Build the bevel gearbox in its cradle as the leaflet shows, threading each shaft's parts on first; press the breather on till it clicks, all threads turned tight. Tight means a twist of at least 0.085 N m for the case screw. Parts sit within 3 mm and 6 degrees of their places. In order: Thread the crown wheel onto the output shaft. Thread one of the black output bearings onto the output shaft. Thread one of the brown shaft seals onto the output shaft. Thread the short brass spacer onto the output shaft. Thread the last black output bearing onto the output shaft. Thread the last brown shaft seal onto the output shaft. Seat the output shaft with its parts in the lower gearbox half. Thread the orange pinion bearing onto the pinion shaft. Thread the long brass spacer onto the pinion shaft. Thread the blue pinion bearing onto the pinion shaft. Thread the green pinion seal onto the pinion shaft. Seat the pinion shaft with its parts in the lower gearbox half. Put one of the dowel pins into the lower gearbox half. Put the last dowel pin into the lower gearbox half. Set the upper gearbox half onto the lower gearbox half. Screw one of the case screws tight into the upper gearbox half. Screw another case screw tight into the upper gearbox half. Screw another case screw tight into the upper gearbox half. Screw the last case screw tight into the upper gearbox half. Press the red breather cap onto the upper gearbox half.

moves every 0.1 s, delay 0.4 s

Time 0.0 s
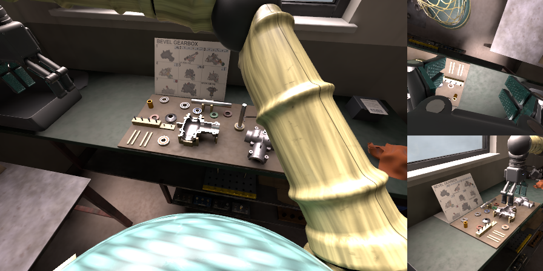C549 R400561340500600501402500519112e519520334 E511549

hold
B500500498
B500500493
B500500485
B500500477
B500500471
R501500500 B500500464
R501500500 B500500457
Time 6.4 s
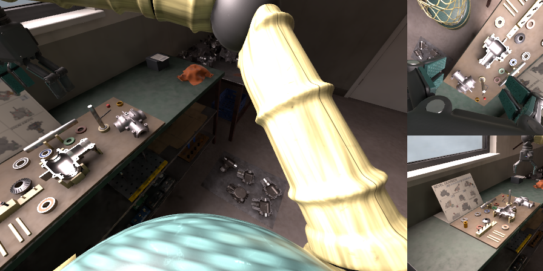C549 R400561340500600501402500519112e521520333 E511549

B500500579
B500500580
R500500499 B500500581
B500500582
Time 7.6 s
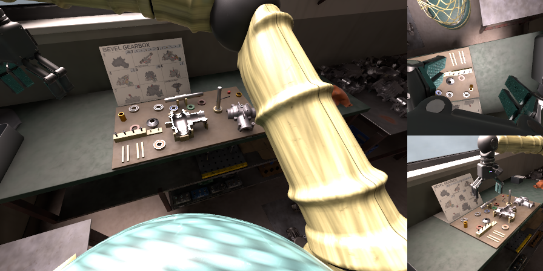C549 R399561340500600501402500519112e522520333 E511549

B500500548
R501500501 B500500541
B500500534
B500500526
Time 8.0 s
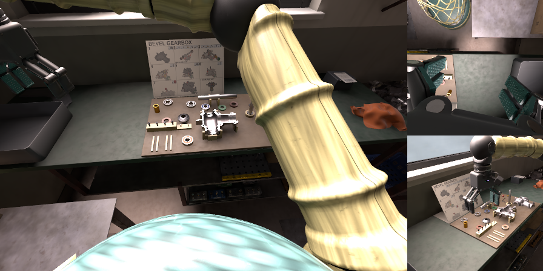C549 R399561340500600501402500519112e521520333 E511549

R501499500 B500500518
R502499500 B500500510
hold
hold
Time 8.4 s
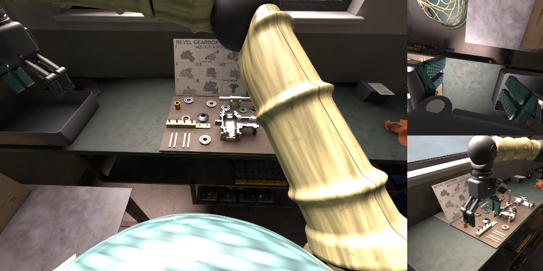C549 R400561340500600501402500519112e520520334 E511549

R500500500
hold
hold
hold
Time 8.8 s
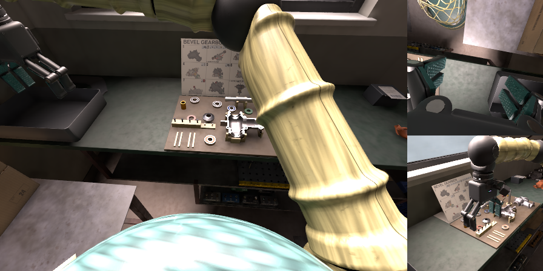C549 R400560340500600501402500519112e519520334 E511549

hold
Re501497501
Re501495502
R500501500e501494503
Re501494503
Re501493504
Re502491504
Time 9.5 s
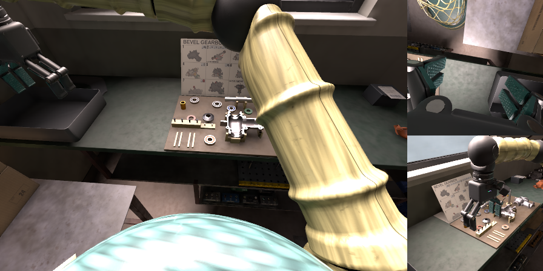C549 R400561340500600501402500519112e519520334 E511549

Re502489504
Re501490504
Re501490504
Re501490504
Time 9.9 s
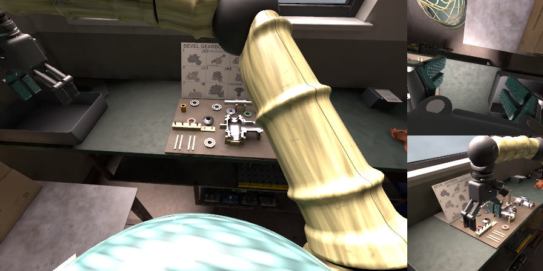C549 R400567341500600501402500519112e519523336 E511549

R501500499e501489504
R501500499e501489504
Re501489504
Re500489504
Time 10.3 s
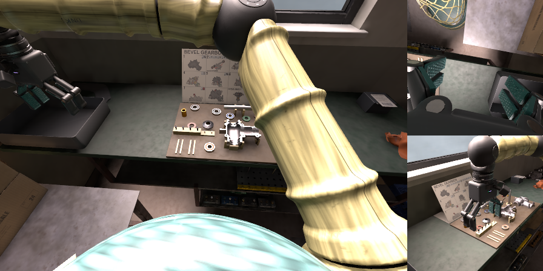C549 R400575341500600501402500519112e520526337 E511549

Re500488504
Re500488503
Re500489503
Re500491503
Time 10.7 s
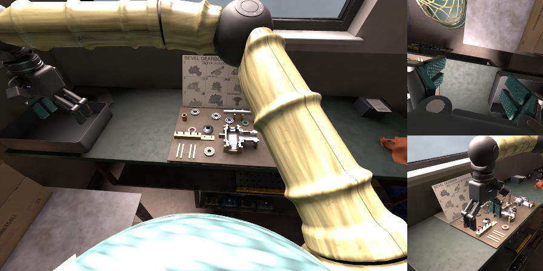C549 R400584340500600501402500519112e520530339 E511549

R500499499e500492502
R500499499e500494501
Re500496501
hold
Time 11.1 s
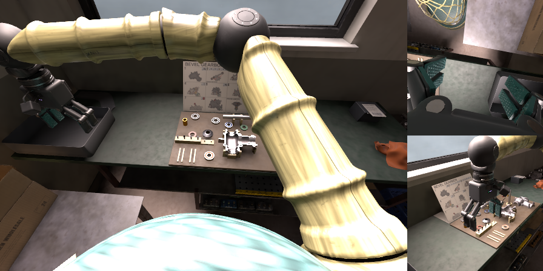C549 R400594341500600501402500519112e520534341 E511549

hold
hold
hold
E496500
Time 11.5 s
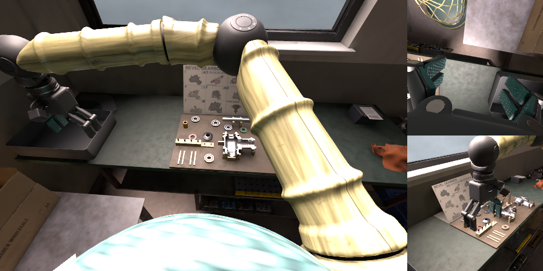C549 R400598340500600501402500519112e520536341 E511549

R500499500 E480500
E459501
E448501
E458501
hold
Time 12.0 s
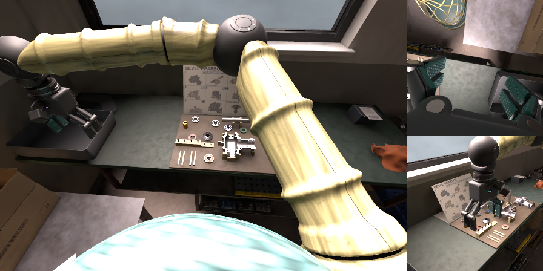C549 R400598340500600501402500518112e520536341 E511549

hold
hold
hold
hold
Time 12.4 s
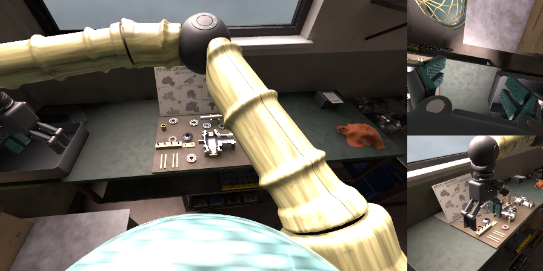C549 R381598320500600501400500500112e499536343 E500549

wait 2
R501500501500501500500
R504501505500503499500
R508503511500507499500
R512505518501511498500
R517507524501515497500e513501508
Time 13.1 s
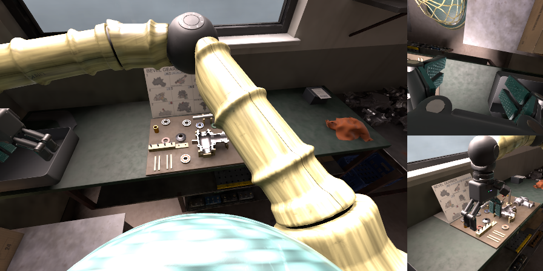C549 R378598316500600501400500497112e495536343 E498549

R521508529501519496500e516505511
R526510534501523495500e520506512
R531512537501525495500e523504512
R536513540502528494500e526503512
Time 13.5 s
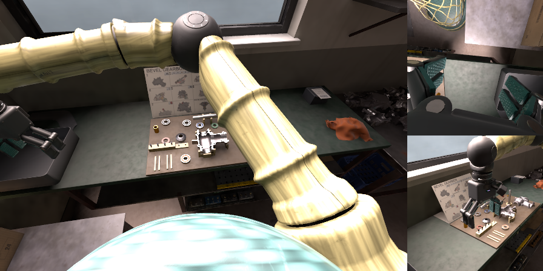C549 R381599321502600501400502508112e498536344 E498549

R541515542503530493500e530505513
R544516542503531493500e530506513
R546517541503532493500e531505512
R548517539504533492500e531506511
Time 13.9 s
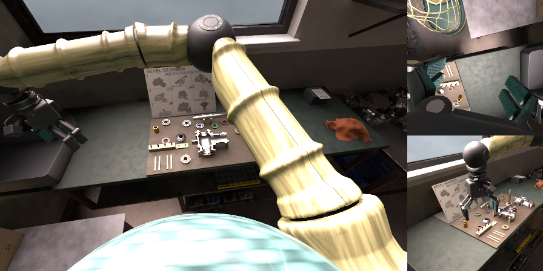C549 R393604335508600501409507540112e507538349 E498549

R549518536504532491500e530507510
R549518534505531491500e530507509
R549518531505530491500e530507508
R547516527505528491500e528506506
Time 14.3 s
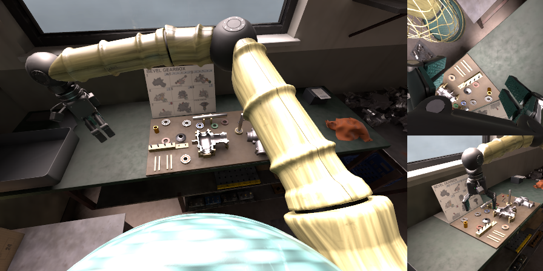C549 R412611354518598498439513579112e521541355 E498549

R544515523504525491500e526507505
R540514519504523492500e523508505
R535512516504520493500e520506504
R530510513504516494500e518503502
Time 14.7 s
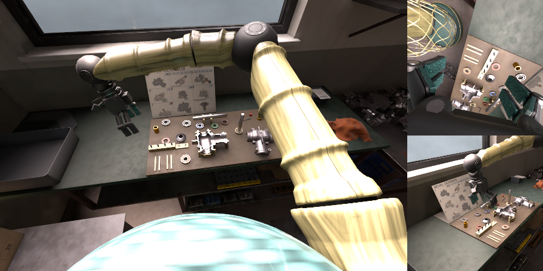C549 R434620369528596493486511598112e535544359 E498549

R523508509503512495500e514502501
R516505505502509496500e508502501
R509503503501505497500
hold
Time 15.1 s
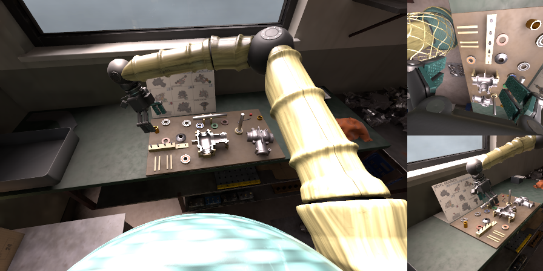C549 R454627379536592487526504597112e548548361 E498549

R500500500
hold
hold
hold
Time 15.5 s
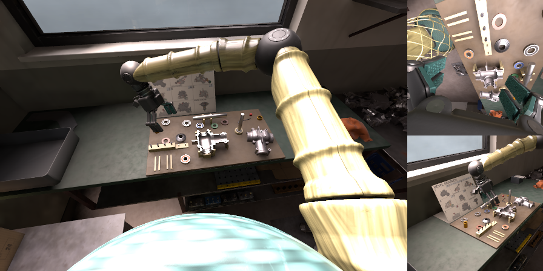C549 R460629381539591484537500593112e550548362 E498549

hold
R499499500
hold
R499500499
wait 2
R503506503497507498500
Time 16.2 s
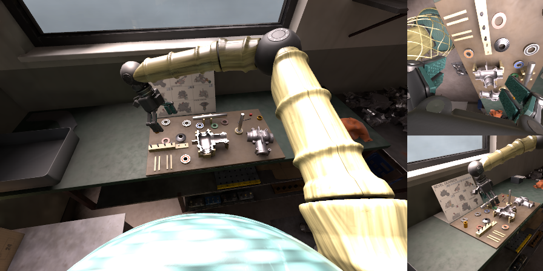C549 R460629381539591485537500593112e550548362 E498549

R505515507494515496490
R507525511491522494500e489514502
R509530514489528493483e489517502
R508531515489530492500e493532504
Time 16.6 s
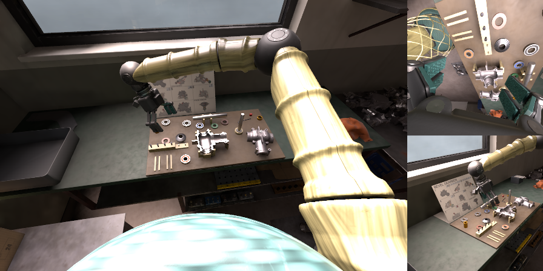C549 R460629381539591485537500593112e550548362 E498549

R509533516489531492488e497542505
R510534517488531492500
R510533516488530492493
R509532515488530492500
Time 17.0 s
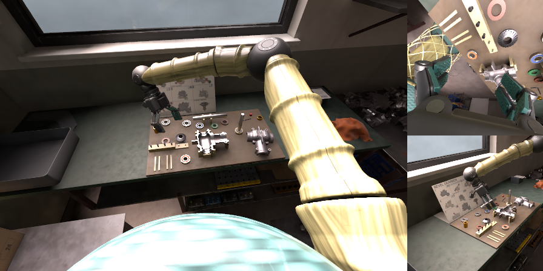C549 R463638385538584460565507576093e547555363 E498549

R509532515489530492500
R508527513491524494500
R506519509494517496500
R502509504497509498500
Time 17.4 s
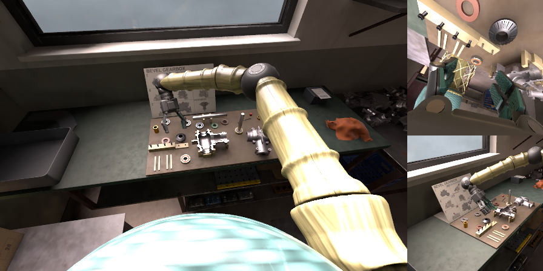C549 R467653393521570431593507536076e546574364 E498549

hold
hold
R500500500
R500501500
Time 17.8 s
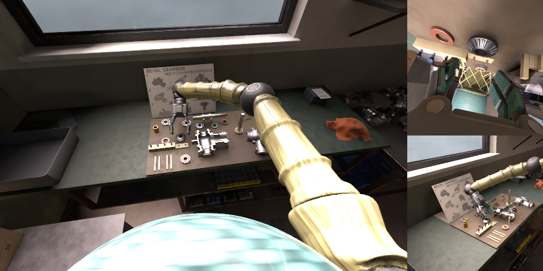C549 R470664399499558418600501499076e548589364 E498549

R499505501
R498510503
R498515504501500499500
R497517503501499499500
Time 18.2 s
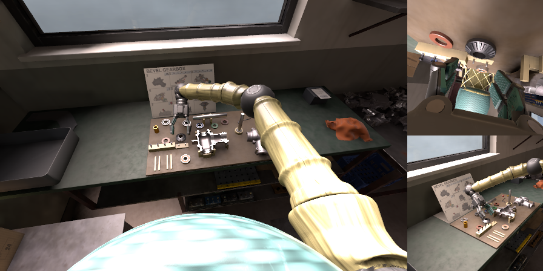C549 R470665399497557418600500497076e548590364 E498549

R498513501
R499508500500500500500
hold
R500501500
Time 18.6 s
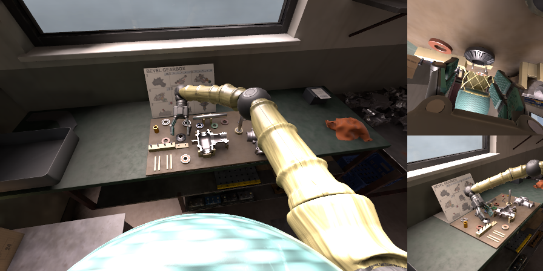C549 R470669400498557418600500497076e545593363 E498549

R500500500500500500472
hold
hold
hold
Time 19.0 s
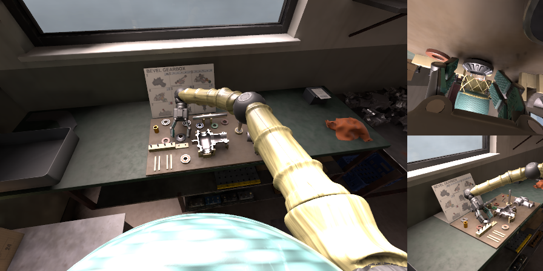C549 R469673401498557418600500497076e542596362 E498549

hold
hold
R501492500
R503482501502501498500
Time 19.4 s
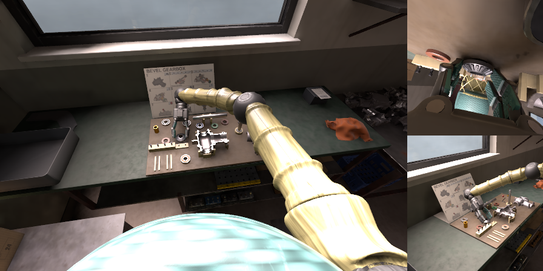C549 R469673401498557418600500497059e542596362 E498549

R511468506506503491500
R520457511510506484500
R527453515514508480500
R531453518517510477500
R537458521518512476500
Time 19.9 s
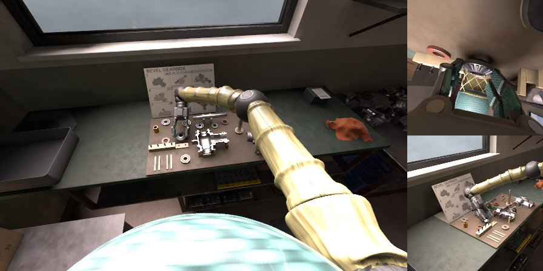C549 R470670401498558419600498497059e544593363 E498549

R542465523519513477500
R547476525520513478500
R551485528521513479500
R553494530522514480500
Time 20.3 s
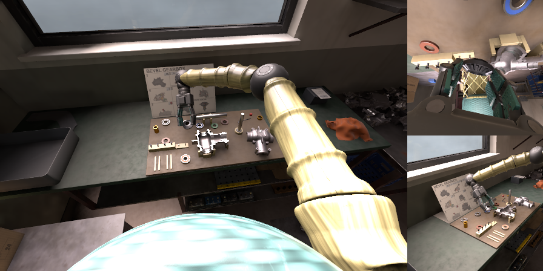C549 R481651407508573432594472482059e554568365 E498549

R553500530523514481500
R554504530523515482500
R553507531524515483500
R549518529525515485500
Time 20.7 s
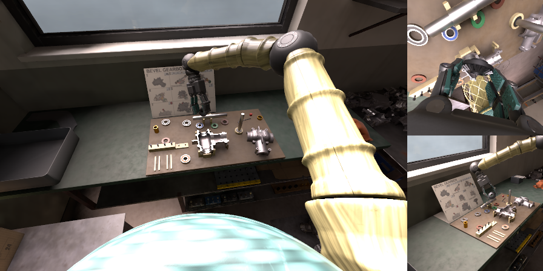C549 R501640418523585453574453452059e562547362 E498549

R542530525526514486500
R529545517527514487500
R514554511526513489500
R504548505521510492500
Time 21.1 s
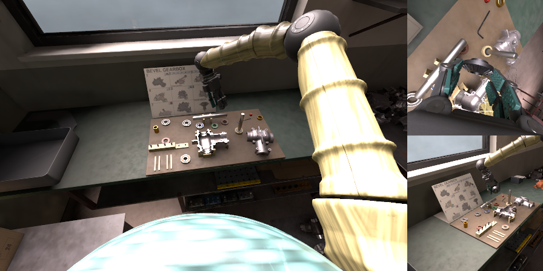C549 R525642431538589476547459422059e567537359 E498549

R500535502516507494500
R499517500509504497500
R499505499
hold
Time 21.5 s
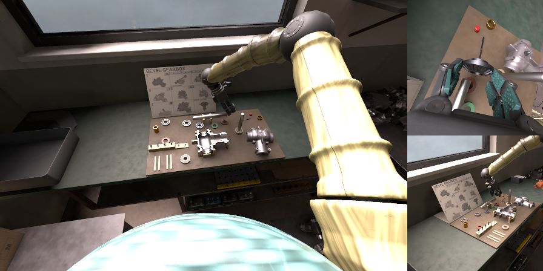C549 R539661439552585500521487403059e562540360 E498549

R498500500
R498500500500499501500
R496501498499500506500
R495501497498501511500
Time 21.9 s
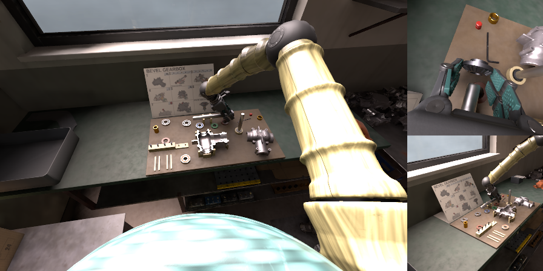C549 R539670440557582508514500401059e557544361 E498549

R495502498498502514500
R494502498498502514500
R495500498498501509500
R496497499
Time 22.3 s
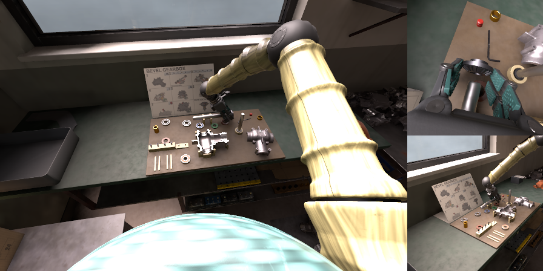C549 R538671439551585508514500401059e562543361 E498549

R496496499
R495496499
R495497499501500497500
R495497500501499494500
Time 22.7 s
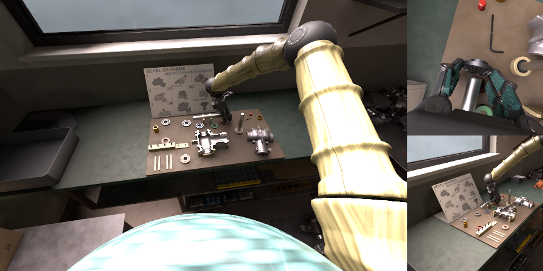C549 R536672439537593504512500401059e569544360 E498549

R495499499501498492500
R494500498501498492500
R491500498501499494500
R491501498501499496500
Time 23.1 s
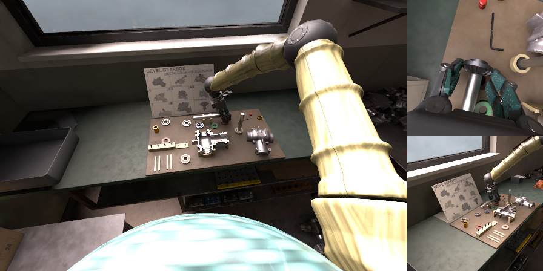C549 R534670439539592505512500401059e568543360 E498549

R494501499
hold
hold
hold
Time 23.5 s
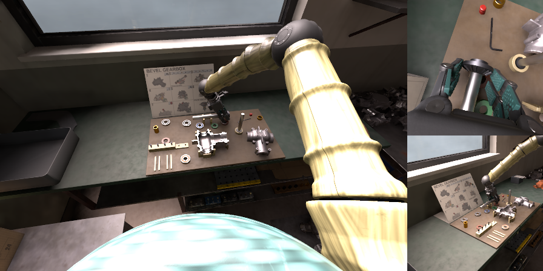C549 R532670438548588507514500401059e560543361 E498549

hold
R501499500
R502499500
hold
hold
